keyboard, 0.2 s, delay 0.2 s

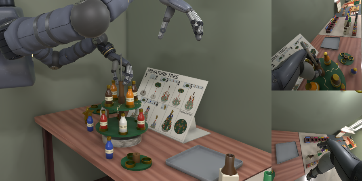R 137 115 1090, 0 100 0, 100 0 -9, 96, tips 15 -12 123, 21 106 124, 4 106 125, -13 107 122, -28 104 102. L -63 358 1474, -2 94 -33, -100 1 7, 15, tips 15 -29 124, 24 -58 126, 7 -61 125, -10 -40 60, -21 -40 54. Base. Camera 1409, 0 26 97, 100 0 0

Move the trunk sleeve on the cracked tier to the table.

L> r12 x15 little 0 0 -1
